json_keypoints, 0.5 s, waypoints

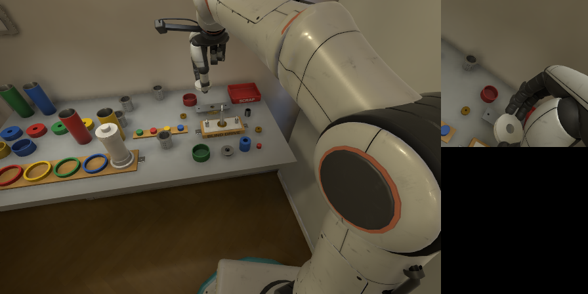R 619 280 197, 1 1 -100, 96 27 1, 48, tips 21 28 176, 34 97 178, 9 98 178, -14 61 80, -31 59 72. Base. Camera 20 165 556, 66 6 -74, 10 -100 0
{"arm": {"points": [618.5, 279.7, 317.5, 586.8, 271.0, 197.2, 652.1, 289.6, 197.8], "thumb": [20.9, 28.5, 176.5], "index": [33.7, 97.1, 178.2], "middle": [9.3, 98.4, 177.6], "ring": [-14.0, 61.1, 79.6], "little": [-31.2, 59.2, 72.5]}, "base": [0.0, 0.0, 0.000]}

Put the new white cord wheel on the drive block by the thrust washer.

{"arm": {"points": [610.1, 219.8, 276.7, 584.7, 212.1, 156.6, 636.0, 226.8, 156.7], "thumb": [21.9, 40.1, 174.8], "index": [32.9, 91.4, 177.2], "middle": [9.2, 94.4, 176.3], "ring": [-14.2, 61.5, 79.3], "little": [-30.7, 59.2, 72.5]}, "base": [0.1, -0.1, 0.000]}
